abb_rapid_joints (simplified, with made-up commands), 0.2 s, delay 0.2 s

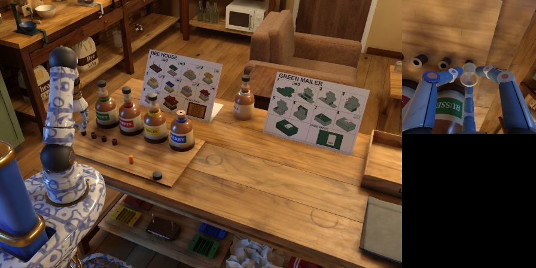R joints -19 34 19 102 -15 46 -22, 465 262 74, 0 0 -100, 38 92 0, 28, tips 0 -21 146, 20 11 146, -19 11 146. Torso joints 525. Base. Camera -624 -884 1118, 72 34 -60, 43 -90 0
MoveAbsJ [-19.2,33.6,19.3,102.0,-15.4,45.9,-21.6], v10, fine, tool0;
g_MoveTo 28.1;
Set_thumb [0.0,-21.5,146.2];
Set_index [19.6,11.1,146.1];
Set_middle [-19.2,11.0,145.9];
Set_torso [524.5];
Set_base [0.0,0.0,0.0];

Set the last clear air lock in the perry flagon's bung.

MoveAbsJ [-18.5,31.2,20.1,101.4,-14.3,48.8,-22.4], v150, fine, tool0;
g_MoveTo 13.1;
Set_thumb [0.0,-11.3,141.9];
Set_index [6.5,3.8,140.0];
Set_middle [-6.2,3.7,139.9];
Set_base [0.2,0.0,0.0];
